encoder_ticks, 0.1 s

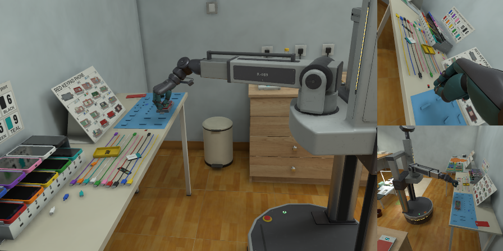R joints 29 89 119 45 -65 -80, 703 -208 890, 26 1 -97, 77 60 21, 0, tips 16 43 121, 24 53 121, 7 52 123, -8 29 69, -17 31 61. Torso joints 570. Base. Camera 420 1181 1405, 10 -91 -40, -99 -8 -7
2375,3063,119,2563,1307,1142,0,16,43,121,24,53,121,7,52,123,-8,29,69,-17,31,61,570,0,0,2048

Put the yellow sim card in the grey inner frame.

2375,3058,120,2565,1310,1138,1,16,48,119,23,53,121,6,50,121,-8,29,68,-16,31,62,593,0,0,2048
